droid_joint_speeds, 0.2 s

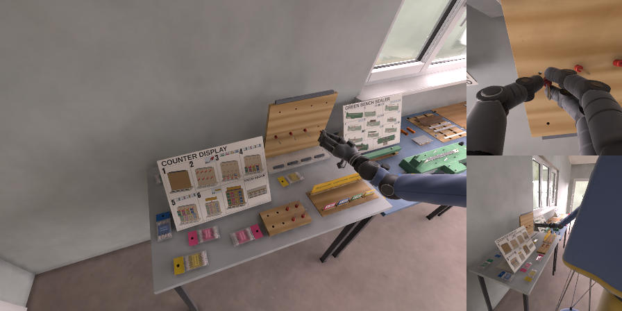R joints 70 70 -117 96 41 -9 1, 885 -519 946, 96 25 -10, -22 95 20, 0, tips 0 -12 176, 15 10 178, -15 12 178. Torso joints 773. Base. Camera 137 -16 1592, 71 -5 -70, -8 -100 -1

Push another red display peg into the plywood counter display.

[-0.16, -0.17, 0.06, -0.27, 0.37, 0.09, -0.02, 1.00, 0.000, 0.000, 0.000, 0.000, 0.000, 0.000, 0.000, 0.000, 0.000, 0.001, -0.001, 0.000, 0.00]
